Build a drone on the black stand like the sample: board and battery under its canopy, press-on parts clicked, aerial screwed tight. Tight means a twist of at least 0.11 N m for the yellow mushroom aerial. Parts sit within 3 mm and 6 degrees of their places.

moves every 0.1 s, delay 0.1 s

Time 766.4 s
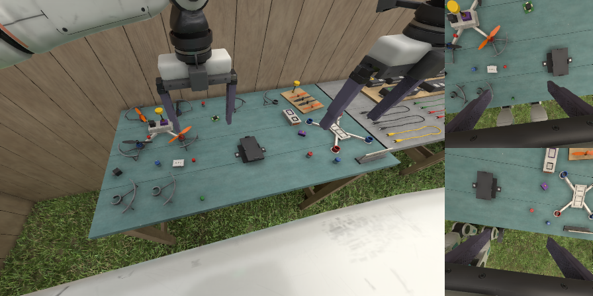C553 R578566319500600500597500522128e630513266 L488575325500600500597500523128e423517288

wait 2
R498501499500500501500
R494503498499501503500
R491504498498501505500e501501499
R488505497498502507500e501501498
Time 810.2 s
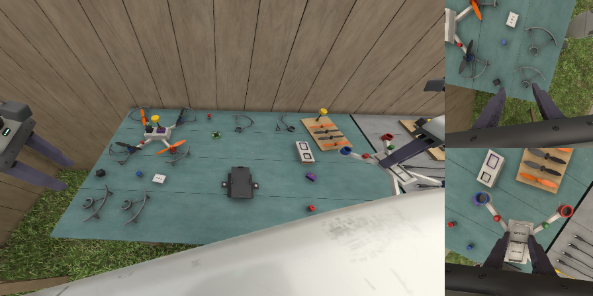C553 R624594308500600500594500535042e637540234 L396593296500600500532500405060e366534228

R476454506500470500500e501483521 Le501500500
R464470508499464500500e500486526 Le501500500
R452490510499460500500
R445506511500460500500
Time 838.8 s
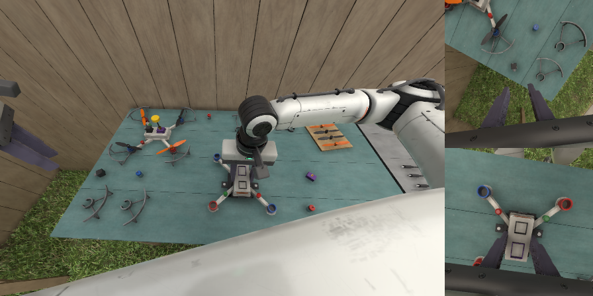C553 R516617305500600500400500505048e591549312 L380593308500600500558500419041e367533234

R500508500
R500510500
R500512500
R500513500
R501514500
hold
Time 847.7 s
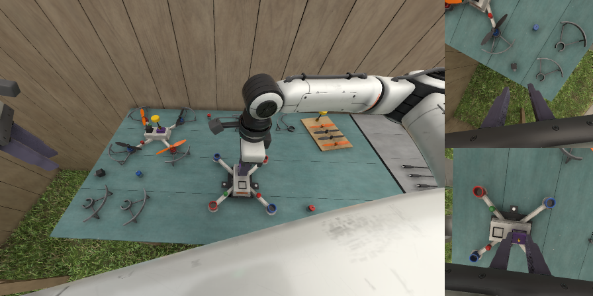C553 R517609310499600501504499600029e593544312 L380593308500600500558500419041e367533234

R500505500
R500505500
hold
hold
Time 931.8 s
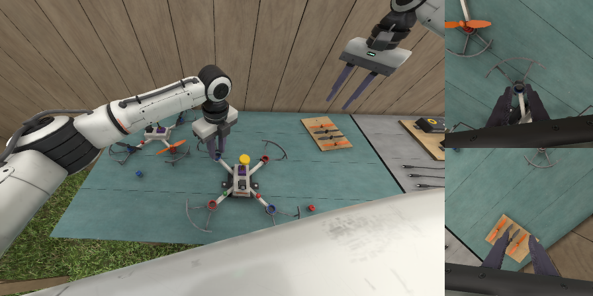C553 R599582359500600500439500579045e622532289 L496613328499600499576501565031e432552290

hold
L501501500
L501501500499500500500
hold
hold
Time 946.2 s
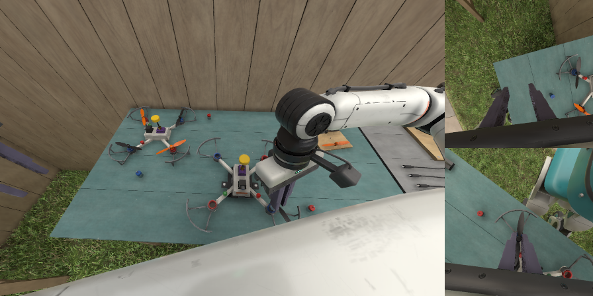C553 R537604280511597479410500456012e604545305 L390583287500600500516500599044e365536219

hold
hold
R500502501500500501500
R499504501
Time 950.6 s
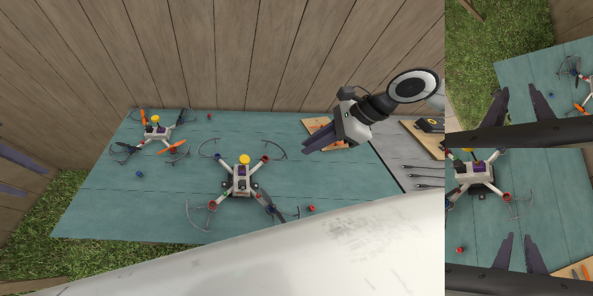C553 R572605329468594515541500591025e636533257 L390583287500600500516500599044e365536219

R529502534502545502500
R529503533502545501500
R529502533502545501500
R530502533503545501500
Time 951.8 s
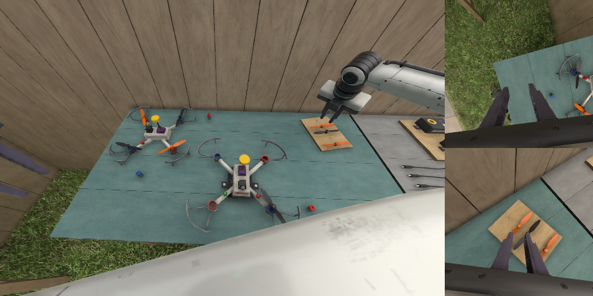C553 R611609369535590527562500421025e624543285 L390584287500600500517500599044e365537219

R517509514501529498500
R513514511501520498500
R508517507501512499500
R503512503501506500500
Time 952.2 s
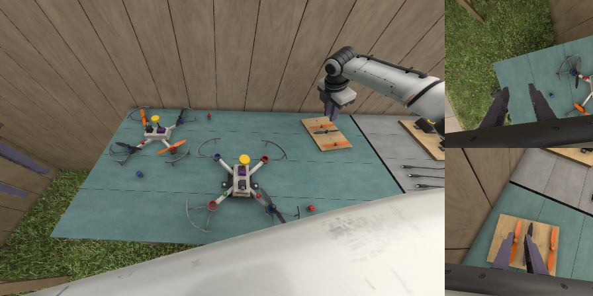C553 R619613375546588509520499402025e612547298 L390584287500600500517500599044e365537219

hold
hold
R499506500
R498513501
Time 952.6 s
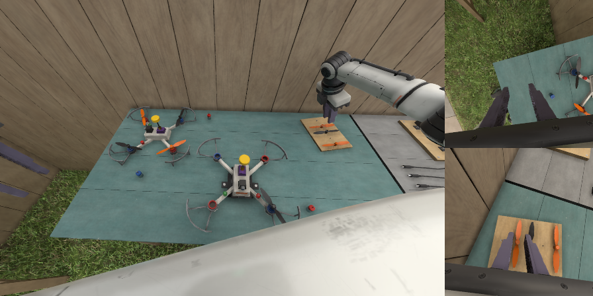C553 R619616376546588507515500401025e610548300 L390584287500600500516500599044e365537220

R497516501
R498516500e497502503
R499514500
R500510501500500500500
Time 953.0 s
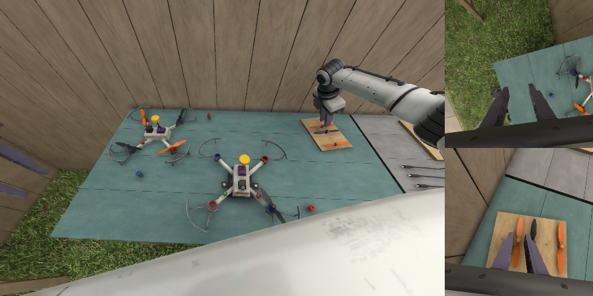C553 R619622376546588507515500401025e609550300 L390584287500600500516500599044e365537220

R500506500
hold
hold
R500500500500500500475
hold
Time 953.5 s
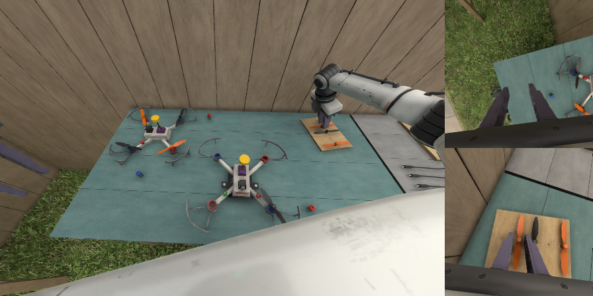C553 R619625376547588507515500401025e608551301 L390583287500600500516500599044e365537220

hold
hold
hold
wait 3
R498488500500499500500
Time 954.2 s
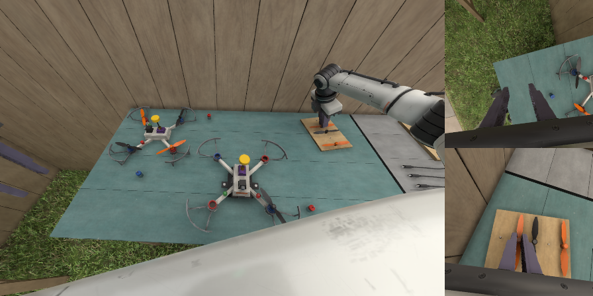C553 R618625376547588507515500401011e608551301 L390583287500600500517500599044e365537220

R494476499500496500500
R478475499500487500500
R461482498500479500500
R447489497499475500500
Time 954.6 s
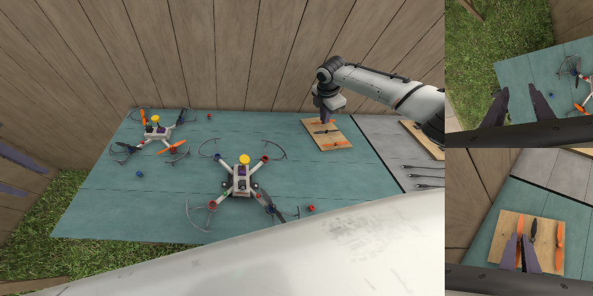C553 R614617376546588512524500403011e611548299 L390583287500600500516500599044e365537220

R440494497499473500500
R435497498500472500500e496498504
R434497499500472500500
R434497500499472500500
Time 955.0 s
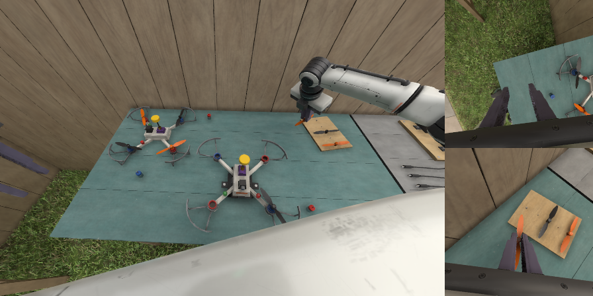C553 R589613375538588529561500421011e612547299 L390583287500600500516500599044e365537220

R434497502499472501500
R434497504500472501500e483501513
R434497506500472501500e481499514
R434497508500471501500e477500515
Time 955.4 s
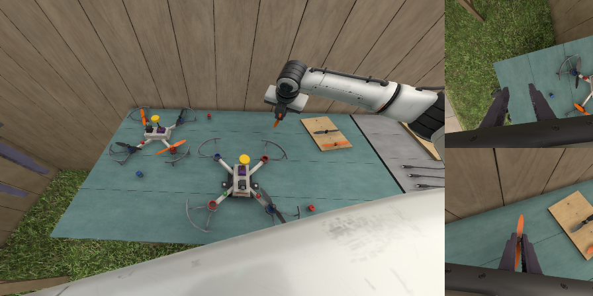C553 R559612376523588541588499453011e605548304 L390583287500600500517500599044e365537220

R434497509500471500500e475500515
R434496511500472500500
R434496512500472501500
R435496513500471501500
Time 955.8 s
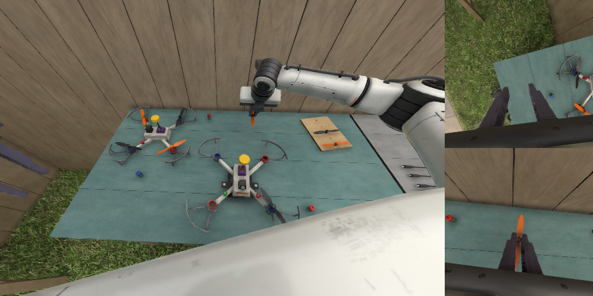C553 R530611380503588547600499495011e593548311 L390583287500600500516500599044e365537220

R436497515501471501500
R436497517501472501500e460496512
R438497517501473500500e456495510
R446500515501474500500
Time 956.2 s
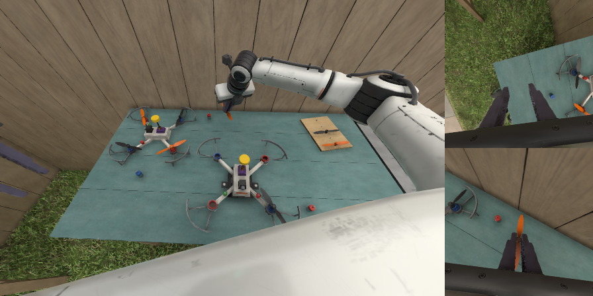C553 R502609386482588543593500537011e577548317 L390583287500600500516500599044e365537220

R457505512500477501500
R475509508500485501500
R489511504501493500500
R497510502
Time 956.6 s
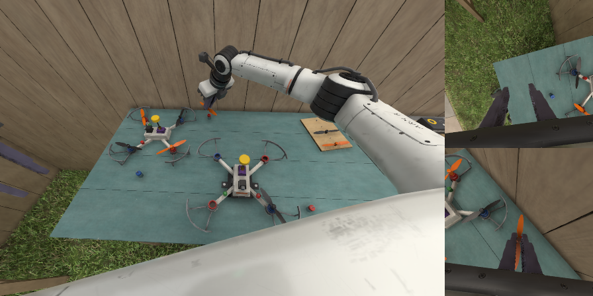C553 R483611391469588535576500565011e561549318 L390584287500600500517500599044e365537220

R498507501500499500500
hold
R500502500
hold
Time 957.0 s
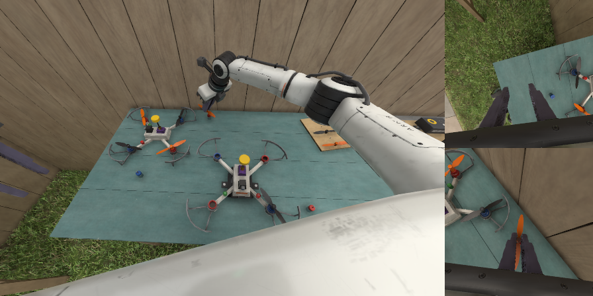C553 R481614392468588535574500568011e559550318 L390583287500600500517500599044e365537220

hold
R500500500
hold
R501501501
R504505504
R507510506
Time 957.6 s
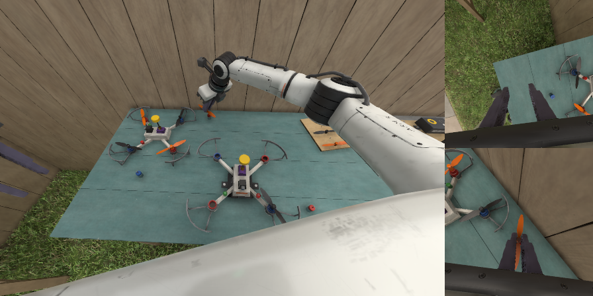C553 R482615392468588535574500567011e559551318 L390583287500600500516500599044e365537220

R505510504
R502508502
R501507501500500500500
R500508500
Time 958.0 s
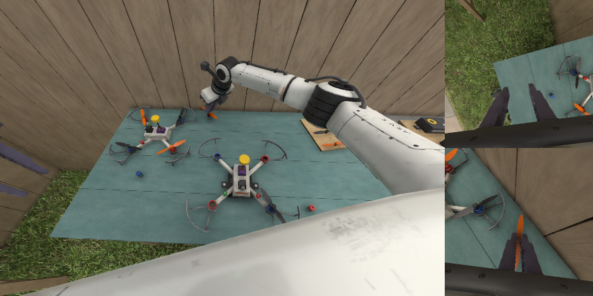C553 R483618394468588535574500567011e558553318 L390583287500600500516500599044e365537220

hold
hold
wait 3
R500504500
R500506500
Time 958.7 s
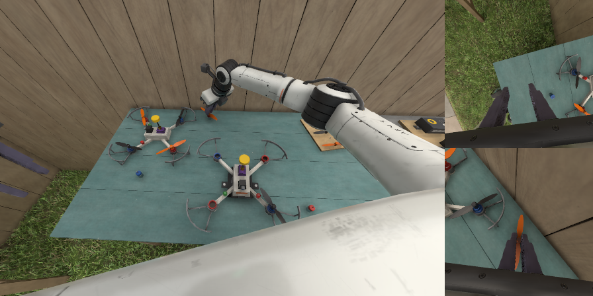C553 R483620394468588535574500567011e558554318 L390583287500600500516500599044e365537220

R500508500
R500511500
R501513500
R501515500
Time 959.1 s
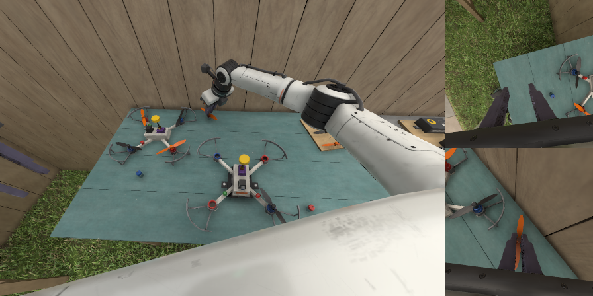C553 R483620394468588535574500567011e558554318 L390583288500600501517499599044e365537220

hold
hold
hold
R500502500
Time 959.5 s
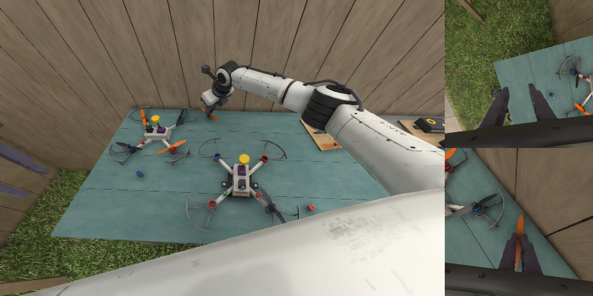C553 R483620394467588536574500568011e558554318 L390583288500600501517499599044e365537220

R500488498499499499500
R500467493499496500500
R501451483500493500500e521476504
R502456467500487500500
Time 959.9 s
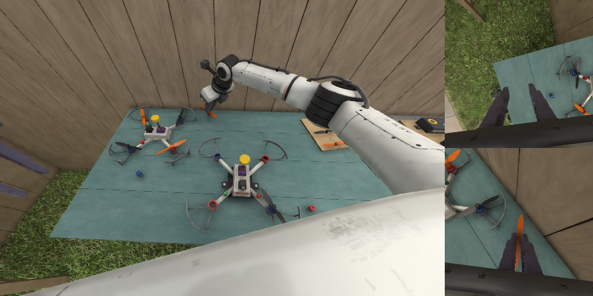C553 R484614392467588534572500569011e561551318 L390583287500600500516500599044e365537219

R503468452499481500500
R503480442499478500500
R504489437499477500500
R504495434499478500500e533502491
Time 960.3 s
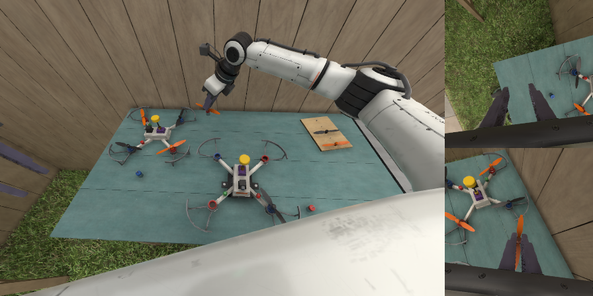C553 R485599374460588525553500585011e575546317 L390583287500600500517500599044e365537220

R504497434499479500500e529500491
R504497434499480500500e526499491
R505497434499480500500
R505497434499480500500
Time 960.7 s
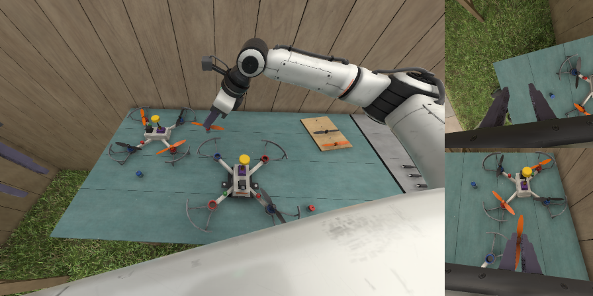C553 R486597345454588512524499597011e588546313 L390583287500600500516500599044e365537220

R505497434499480500500
R506497434499480500500
R506497434499479500500
R506498434499476500500e505500498
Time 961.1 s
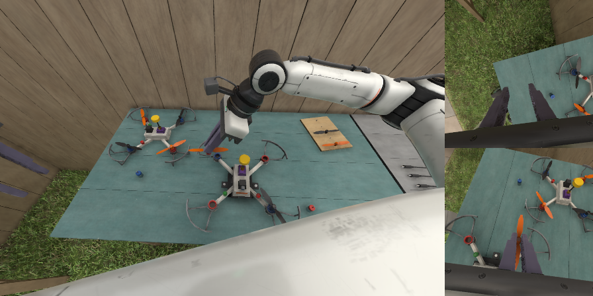C553 R489595317452588498495499600011e595547310 L390583287500600500516500599044e365537220

R506501436499475500500
R505510445499480500500
R504519457499487500500
R502519476499493500500
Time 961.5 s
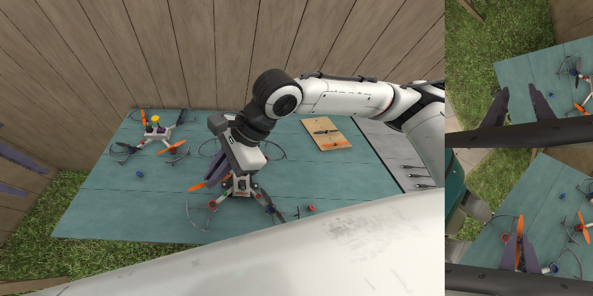C553 R491597290456588483463500593011e595549310 L390584287500600500517500599044e365537220

R501515490499497500500
R500510497
R500507499500499500500
R500504500
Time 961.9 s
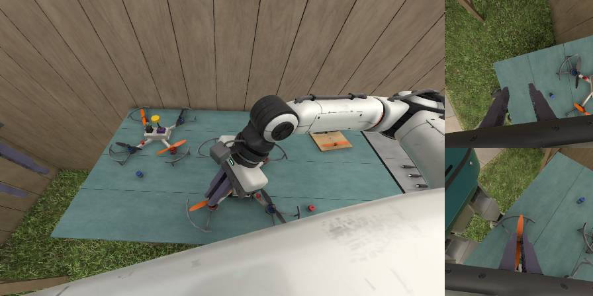C553 R492603283457588479457500590011e595553309 L390584287500600500517500599044e365537219

R500502500
R500501500
hold
hold
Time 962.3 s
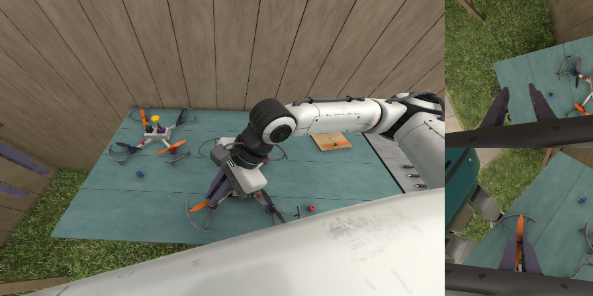C553 R492605283457588478456500590011e595554309 L390584287500600500516500599044e365537219

R501500500
R501501500501500500500
hold
R500501500501500500500
R500503500
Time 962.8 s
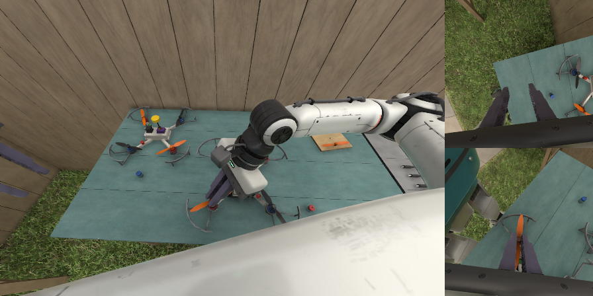C553 R492605283457588479456500590011e595554309 L390584287500600500516500599044e365537220

R500504500
R500504500
R500504500
R500504500
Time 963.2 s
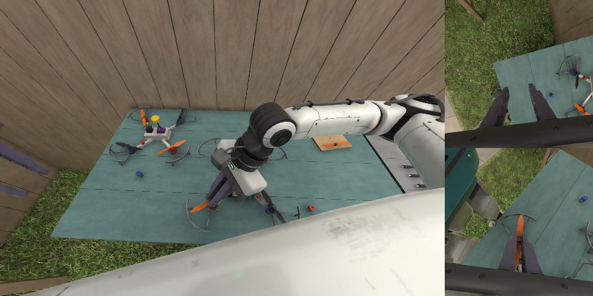C553 R492606283457588480456499590011e595554309 L390584287500600500516500599044e365537219

R500504500
hold
R500501500
hold
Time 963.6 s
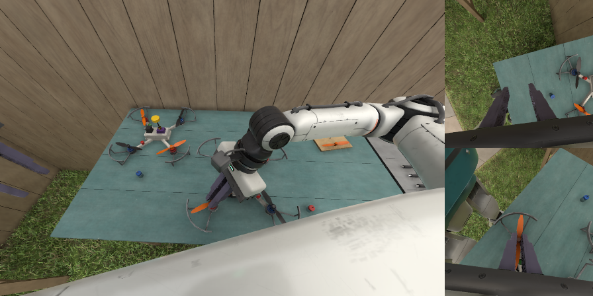C553 R492608283457588480456499590011e595555308 L390584287500600500516500599044e365537219

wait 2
R500503500
R500505500
R500506500
R500505500
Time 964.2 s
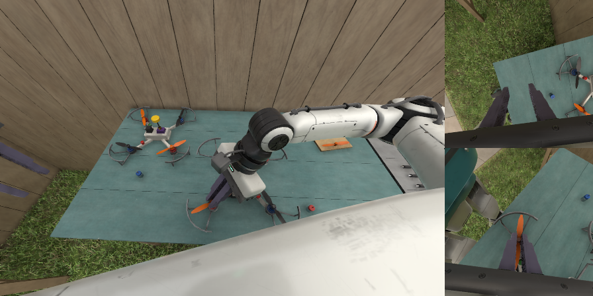C553 R492609283457588480456499590011e595556308 L390584287500600500516500599044e365537219

R500503500
R500501500501500500515
hold
hold
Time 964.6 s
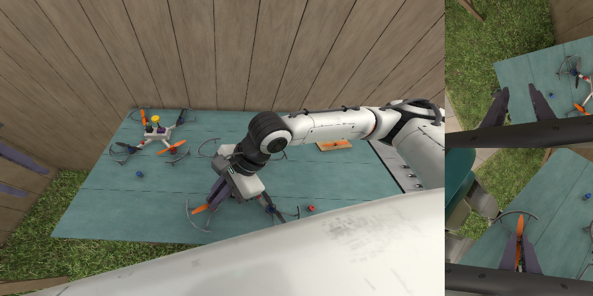C553 R492611283457588480456499590011e595556308 L390584287500600500516500599044e365537219

hold
hold
hold
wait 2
R501488500500501500500
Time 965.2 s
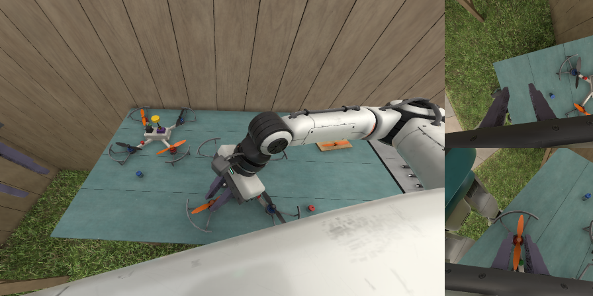C553 R492611283457588480456498590026e595556308 L390584287500600500516500599044e365537219

R501474502500504499500e500482506
R505461506500510498500
R510454510501515497500
R521459519501521495500
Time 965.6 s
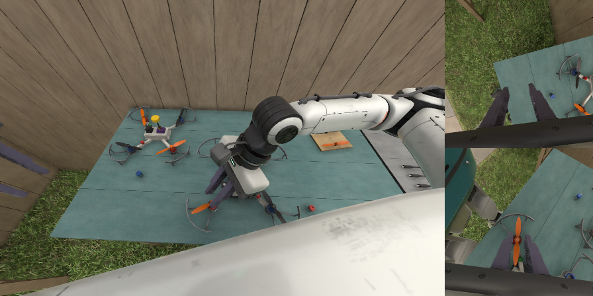C553 R493600284457589484463499593026e596550309 L390583287500600500516500599044e365537220

R529469526501526494500
R533482529500533493500
R535494530499539492500
R541502534498540491500
